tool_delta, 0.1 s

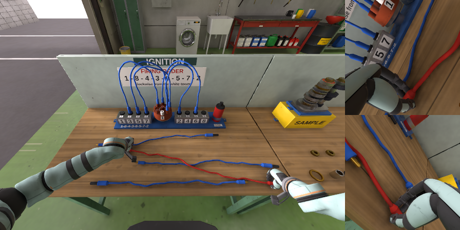R 428 597 187, 20 98 -1, 10 -1 100, 13, tips 13 25 105, 18 50 106, 3 50 106. L -226 596 349, -20 98 3, -15 0 -99, 13, tips 12 -25 105, 17 -50 106, 4 -51 106. Base. Head 0 38. Camera 611, 0 70 71, 100 0 0

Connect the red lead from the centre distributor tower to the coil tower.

R500501497500502500487t502515495i500490495m501496497 L500501498500502498487t502481494i500509495m500506497 B500500500
